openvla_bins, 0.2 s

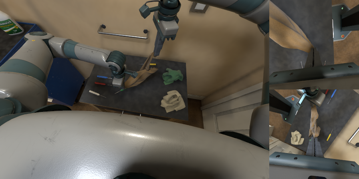R 108 -184 490, 0 41 91, -19 -89 40, 2. L -79 -15 664, 0 41 91, -17 90 -41, 2. Base. Camera 1470, 0 -41 -91

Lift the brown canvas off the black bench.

136 126 124 128 128 128 7 137 125 124 128 128 128 7 128 128 128
